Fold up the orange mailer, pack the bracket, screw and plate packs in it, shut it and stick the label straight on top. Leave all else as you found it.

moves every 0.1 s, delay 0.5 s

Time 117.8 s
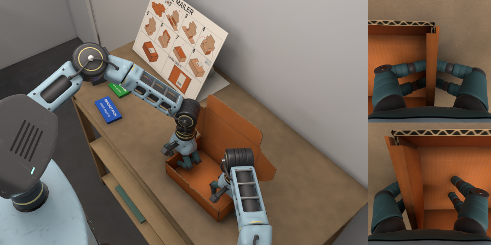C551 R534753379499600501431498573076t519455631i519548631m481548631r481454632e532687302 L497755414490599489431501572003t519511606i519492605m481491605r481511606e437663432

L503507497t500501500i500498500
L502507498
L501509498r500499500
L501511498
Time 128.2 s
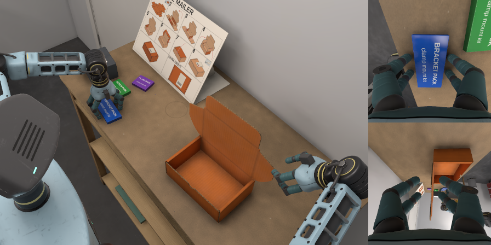C551 R566705373463576552424507436035t519474631i519526631m481526631r481474631e534680291 L428754472500600500585500553064t519540631i519460631m481459631r481540631e359681443

Lt500496499i500507499m500507499r500494499
Lt500492498i500512498m500512498r500488498
L499497499t500491499i500515498m500515498r500486498
L500488499m500514498
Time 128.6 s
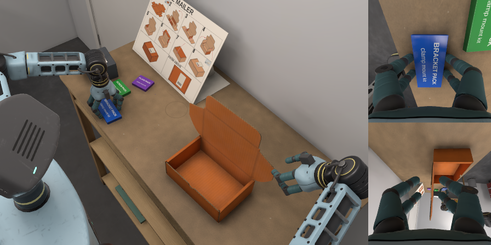C551 R566705373463576552424507436035t519474631i519526631m481526631r481474631e534680291 L428753472500600500585500553054t519535631i519464631m481465631r481535631e359681443

L500477499t500492499
L499470499i500513498
L499468499
L499477499
L500487499
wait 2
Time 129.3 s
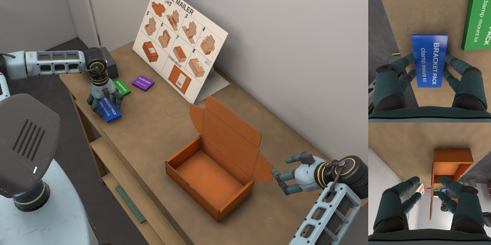C551 R566705373463576552424507436035t519474631i519526631m481526631r481474631e534680291 L428749472500600500585500553052t519534631i519465631m481465631r481534631e358681442

hold
L512481493
L524465485
L537461476500499500500
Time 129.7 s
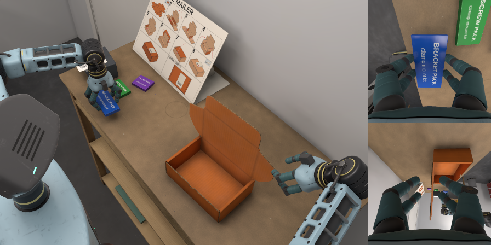C551 R566705373463576552424507436035t519474631i519526631m481526631r481474631e534680291 L428742472501600500585500553052t519534631i519465631m481465631r481534631e357681442

L544469469500497501500
L549480462500495500500
L551488458500494500500
L552493455500493500500
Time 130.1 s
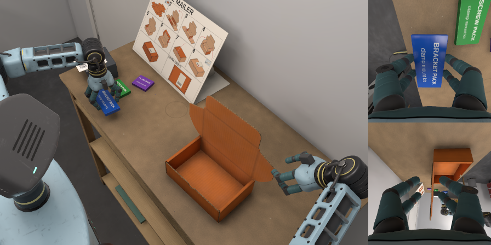C551 R566704373463577552424507436035t519474631i519526631m481526631r481474631e534680291 L431738471501600500585500553052t519534631i519465631m481465631r481534631e359679443

L552495455500493500500e552480508
L553496454499493499500e555480504
L553496455499493499500
L553496455499492499500
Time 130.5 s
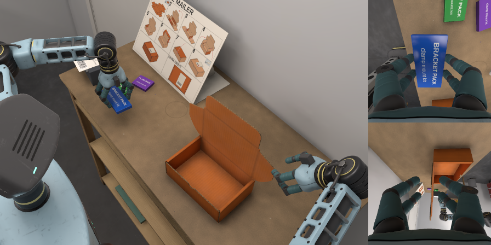C551 R566705373463576552424507436035t519474631i519526631m481526631r481474631e534680291 L445730462500600500583500556052t519534631i519465631m481465631r481534631e371672448

L553496455500492499500
L552497453
L550498451500497499500
L548499450e559493480
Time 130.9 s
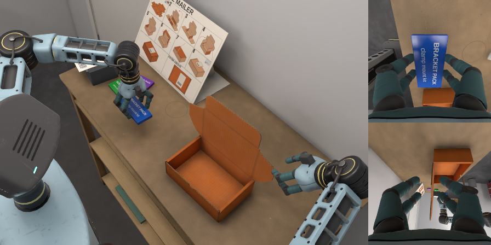C551 R566705373463576552424507436035t519474631i519526631m481526631r481474631e534680291 L465728446499600500577500563052t519534631i519465631m481465631r481534631e389666450

L548499450
L548499450
L548500450
L547503450
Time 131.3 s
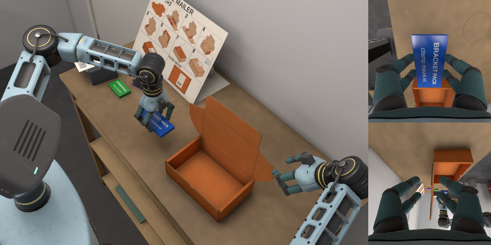C551 R566705373463576552424507436035t519474631i519526631m481526631r481474631e534680291 L483727431499600501573500569052t519534631i519465631m481465631r481534631e409662447

L545510452
L539522457
L532536465
L521550477
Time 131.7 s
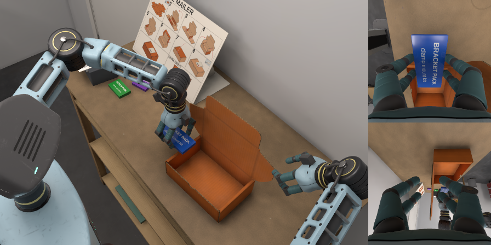C551 R566705373463576552424507436035t519474631i519526631m481526631r481474631e534680291 L497727417499600500572501569052t519534631i519465631m481465631r481534631e427661439

L511557488
L503551496
L499539500t500494500i500510499m500510499r500490499
L498523501t500498500i500503500m500503500r500497500
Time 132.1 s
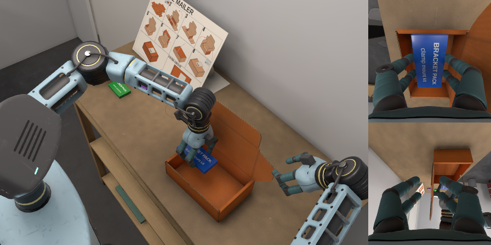C551 R566705373463576553424507436035t519474631i519526631m481526631r481474631e534680291 L512731401499600500573501569052t519534631i519465631m481465631r481534631e443665427

Lt500501500i500499500m500499500r500501500
L499503500t500503500i500497500m500497500r500503500
Lt500505500i500495500m500495500r500505500
Lt500509500i500491500m500491500r500509500
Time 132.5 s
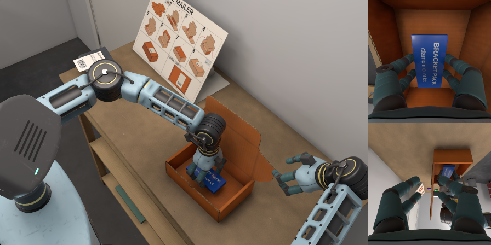C551 R566705373463576553424507436035t519474631i519526631m481526631r481474631e534680291 L516748397499600500572501569052t519534631i519465631m481465631r481534631e447674424

Lt500507500i500494500m500493500r500507500
Lt500504500m500496500r500504500
hold
hold
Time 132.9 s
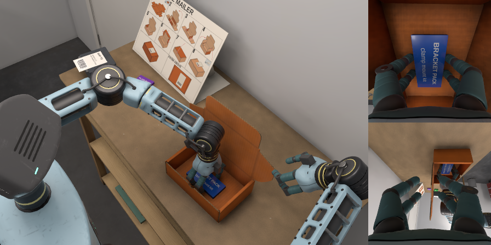C551 R566705373462576553424507436035t519474631i519526631m481526631r481474631e534680291 L516753397500600500573500569059t519538631i519462631m481462631r481537631e448676424

hold
hold
L498500501
hold
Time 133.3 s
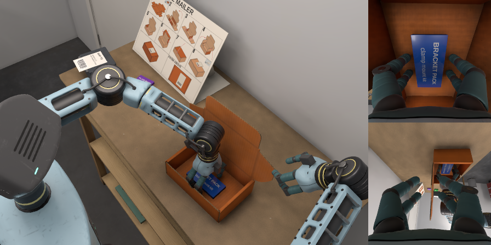C551 R566705373462576553424507436035t519474631i519526631m481526631r481474631e534680291 L516753397500600500573500569071t519544631i519456631m481456631r481544631e448676424

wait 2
L498477501
L497454502
L493439506
L487439512e483468511
L476450523e474472520
L465463534e465478528
L456479543e456487535
L451490548e451493536
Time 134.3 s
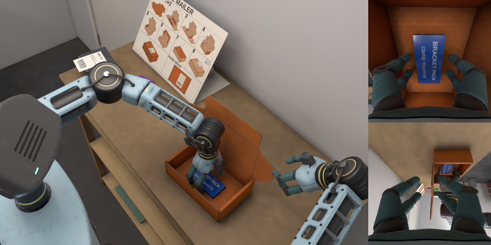C551 R566705373462576553424507436035t519474631i519526631m481526631r481474631e534680291 L516742398500600500573500569071t519544631i519456631m481456631r481544631e446670425

L449497550e448498534
L448499550t500503500i500497500m500497500r500503500e446501530
L448500550e445503526
L448500550i500497500r500503500e444506522
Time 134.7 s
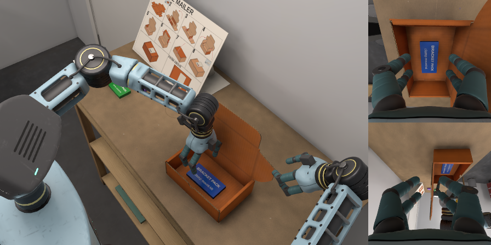C551 R566705373462576553424507436035t519474631i519526631m481526631r481474631e534680291 L508728405501600500573499569071t519544631i519456631m481456631r481544631e435662434

L451501553e447508517
L454502556500501501500e450510513
L457502558500502501500e454510509
L459502559500502501500
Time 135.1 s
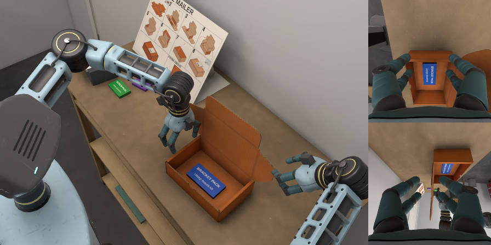C551 R566705373462576553424507436035t519474631i519526631m481526631r481474631e534680291 L492727421501600500573499569074t519546631i519455631m481455631r481545631e416661444

L459502559500502501500
L459501559501502501500
L459501559501503501500
L458501559
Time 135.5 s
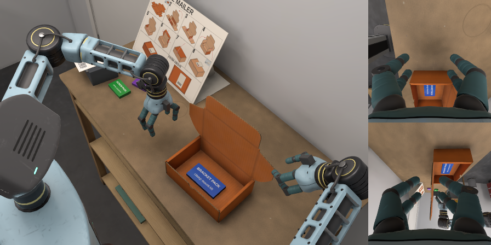C551 R566705373462576553424507436035t519474631i519526631m481526631r481474631e534680291 L476727439501600500573500568077t519547631i519453631m481454631r481547631e398664449

L458502559501502500500
L458502559501502500500
L459502560501502500500e486505498
L459502559501502501500e493502499
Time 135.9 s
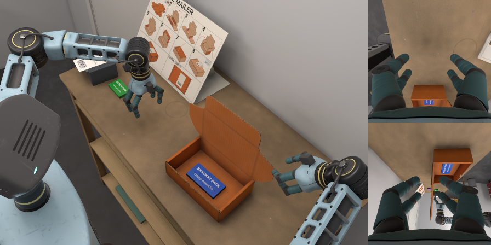C551 R566705373462576553424507436035t519474631i519526631m481526631r481474631e534680291 L463727458501600499575500566077t519547631i519453631m481453631r481547631e385668450

L459501559501502501500
L460501556501502501500
L471500540
L483500521
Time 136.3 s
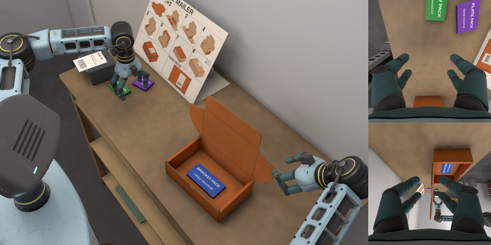C551 R566705373463576552424507436035t519474631i519526631m481526631r481474631e534680291 L450728478501600499577500564077t519547631i519453631m481453631r481547631e377671449

hold
hold
hold
hold
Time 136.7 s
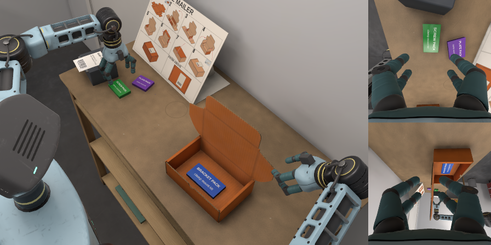C551 R566705373463576552424507436035t519474631i519526631m481526631r481474631e534680291 L437728497501600499578500562077t519547631i519453631m481453631r481547631e376672449

hold
hold
L500499498
L501499498
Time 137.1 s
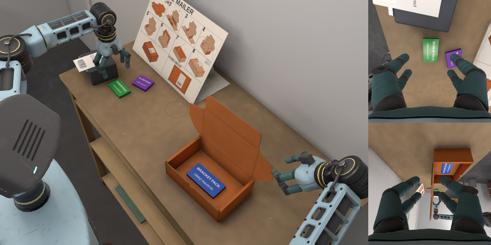C551 R566705373463576552424507436035t519474631i519526631m481526631r481474631e534680291 L434728500500600500578500562077t519547631i519453631m481453631r481547631e376672449

hold
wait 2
L500521499t500495500i500505500m500504500r500496500
L500542498500501500500
L500555498t500495500i500505500m500504500r500496500
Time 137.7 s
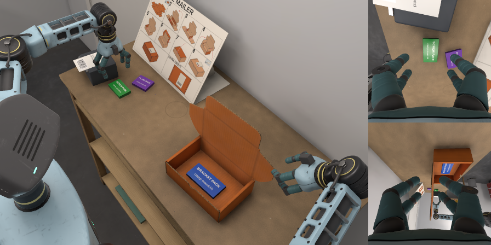C551 R566705373463576552424507436035t519474631i519526631m481526631r481474631e534680291 L435728500500600500578500562077t519547631i519453631m481453631r481547631e376672449

L500556498t500499500i500502500m500501500r500499500
L500547498t500495500i500507500m500507500r500493500
L499537498t500499500i500501500m500502500r500497500
L499522498t500496500i500505500m500505500r500495500
L499511498t500501500i500498500m500499500r500501500
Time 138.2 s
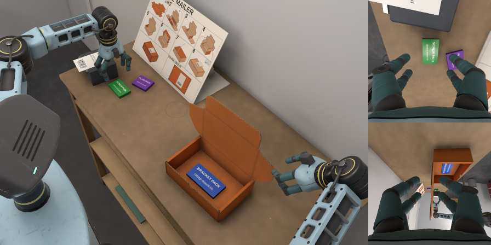C551 R566704373463576552424507436035t519474631i519526631m481526631r481474631e534680291 L435736500500600500579500562069t519543631i519457631m481456631r481544631e377675450

hold
Lt500495500i500505500m500505500r500495500
Lt500495500i500505500m500504500r500495500
Lt500495500m500505500
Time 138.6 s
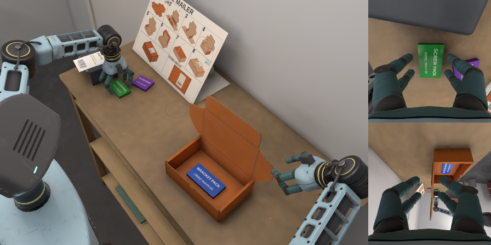C551 R566705373463576552424507436035t519474631i519526631m481526631r481474631e534680291 L435753500500600500579501562062t519539631i519461631m481460631r481539631e379678450

Lt500495500i500505500m500505500r500495500
Lt500495500i500505500m500505500r500495500
Lt500495500i500505500m500505500r500495500
Lt500499500i500501500m500505500r500495500
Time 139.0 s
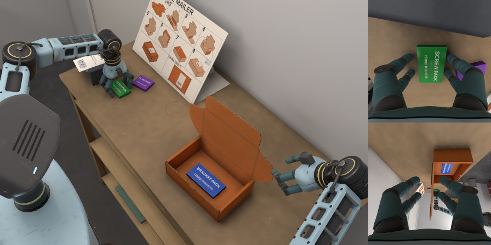C551 R566704373463576552424507436035t519474631i519526631m481526631r481474631e534680291 L435753499500600500579500562058t519537631i519462631m481462631r481538631e379678450

Lm500505500r500499500
Lt500498499i500502499m500502499r500498499
Lt500494499i500508499m500507499r500492499
Lt500491499i500513498m500512498r500487498
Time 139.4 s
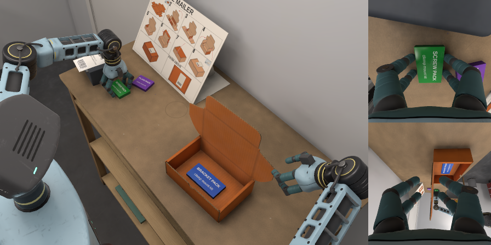C551 R566705373463576552424507436035t519474631i519526631m481526631r481474631e534680291 L435753499500600500579500561050t519533631i519466631m481466631r481534631e379678450

Lt500490498i500515497m500514497r500485497
L499498499
L499489499
L500478499e499492499
L500469499t500492499e499488499
L499467499e498491499
L499476499e501493500
Le502496500
